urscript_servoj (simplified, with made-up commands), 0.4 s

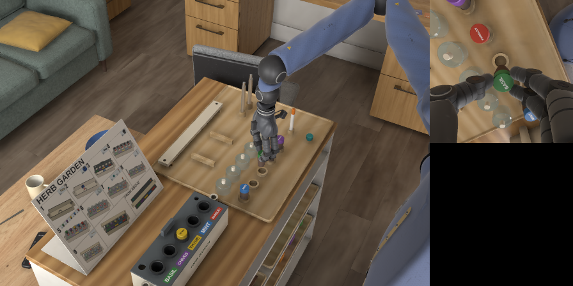R joints 117 48 -126 119 -69 8 11, 660 -300 124, 0 0 -100, -83 56 0, 22, tips 0 -22 176, 15 22 178, -15 23 178. Torso joints 666. Base. Camera 131 930 1407, 37 -63 -68, -86 -51 0
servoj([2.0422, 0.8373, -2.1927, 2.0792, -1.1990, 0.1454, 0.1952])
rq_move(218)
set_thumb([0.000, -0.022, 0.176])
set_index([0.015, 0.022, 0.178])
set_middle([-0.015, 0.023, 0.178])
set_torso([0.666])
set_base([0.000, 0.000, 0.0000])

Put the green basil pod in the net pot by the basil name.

servoj([2.0661, 0.6990, -2.1099, 2.0717, -1.2188, 0.2331, 0.3334])
rq_move(242)
set_thumb([0.000, -0.013, 0.173])
set_index([0.015, 0.014, 0.175])
set_middle([-0.015, 0.014, 0.175])
set_base([0.000, 0.000, -0.0003])
